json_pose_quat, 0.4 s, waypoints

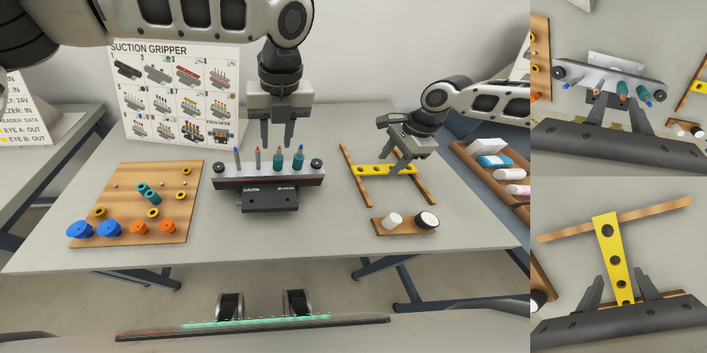R 447 -387 38, 0 0 -100, 100 0 0, 54. L 413 -44 167, 0 0 -100, 0 -100 0, 37. Base. Head -3 52. Camera 115 -4 426, 61 -3 -79, -5 -100 0
{"right": {"position": [0.447, -0.387, 0.038], "rotation": [0.000, 0.708, 0.707, 0.002], "gripper": 0.054}, "left": {"position": [0.413, -0.044, 0.167], "rotation": [0.001, 1.000, 0.001, 0.002], "gripper": 0.037}, "base": [0.000, 0.000, 0.000], "head": [-0.053, 0.909]}

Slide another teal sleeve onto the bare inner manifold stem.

{"left": {"position": [0.406, 0.020, 0.210], "rotation": [0.002, 0.999, 0.038, -0.001]}, "head": [-0.053, 0.908]}
